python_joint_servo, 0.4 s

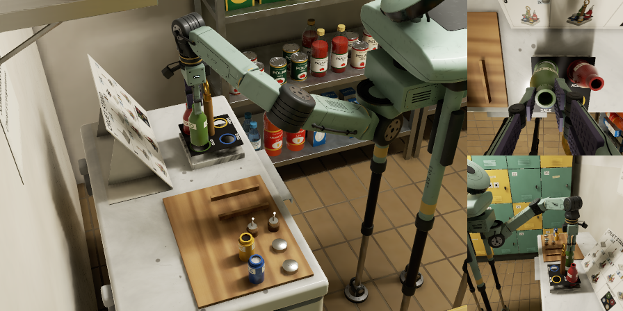R joints -23 119 79 83 62 103 -66, 694 -218 211, 0 0 -100, 0 -100 0, 25. Torso joints 610. Camera 982 1162 1181, -21 -74 -64, -95 31 -4
arm.servo_j([-0.394, 2.076, 1.374, 1.447, 1.082, 1.805, -1.159])
arm.gripper.move(0.025)
torso.move(0.610)

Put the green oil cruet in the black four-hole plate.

arm.servo_j([-0.396, 2.064, 1.380, 1.466, 1.088, 1.786, -1.170])
arm.gripper.move(0.015)
